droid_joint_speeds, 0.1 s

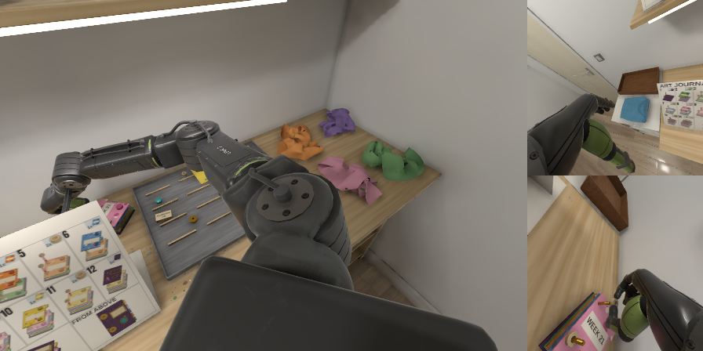R joints 69 44 -79 67 57 -43 1, 658 -328 79, 14 -30 -95, 90 43 0, 5, tips 18 32 107, 18 60 108, 7 44 68, -10 41 60, -22 40 55. L joints 126 43 -81 87 89 -98 44, 497 222 524, 0 0 -100, -100 0 0, 96, tips 15 12 123, 21 -106 124, 4 -106 125, -13 -107 122, -28 -104 102. Torso joints 448. Base. Head -75 45. Camera 45 -79 620, 18 -69 -70, -97 -26 0

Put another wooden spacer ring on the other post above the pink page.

[-0.03, 0.00, 0.00, 0.01, -0.03, 0.02, 0.03, 0.98, 0.000, 0.000, 0.000, 0.000, 0.000, 0.000, 0.000, 0.000, 0.000, 0.000, 0.000, 0.000, 0.000, 0.000, 0.000, 0.00, 0.00, 0.00, 0.00, 0.00, 0.00, 0.00, 0.00, 0.000, 0.000, 0.000, 0.000, 0.000, 0.000, 0.000, 0.000, 0.000, 0.000, 0.000, 0.000, 0.000, 0.000, 0.000, 0.000, 0.000, 0.000, 0.00, 0.00, 0.00]
